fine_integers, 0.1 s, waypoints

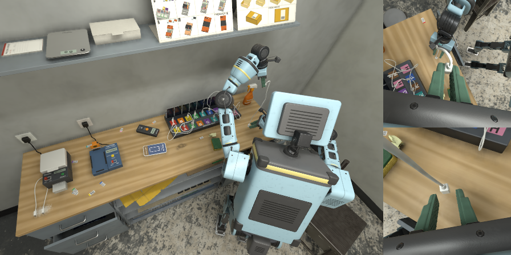R 523 122 930, 10 57 -81, 97 -24 -6, 29. L 501 174 1331, -1 -42 -91, -100 0 1, 10. Base. Camera -493 410 2036, 61 10 -78, 25 -97 6
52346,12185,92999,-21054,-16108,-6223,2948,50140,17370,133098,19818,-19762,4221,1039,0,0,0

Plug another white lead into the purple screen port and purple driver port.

52531,12939,92682,-21176,-16060,-6308,2948,50190,17383,133013,19822,-19722,4234,47,-28,-23,-10
